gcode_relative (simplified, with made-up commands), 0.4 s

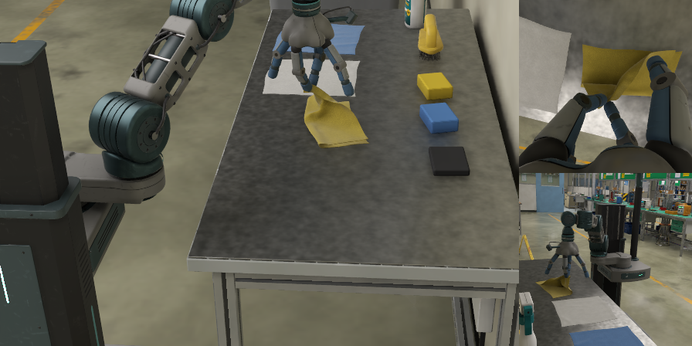R 410 -471 86, 4 -2 -100, -88 47 -5, 0, tips 0 -9 160, 97 0 156, 0 9 160, -97 0 156. Camera -1334 -612 837, 86 13 -49, 12 -99 -4

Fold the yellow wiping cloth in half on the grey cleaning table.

G91 G1 X3.2 Y5.4 Z-13.5 A0.1 B0.5 C-2.2 S0.0
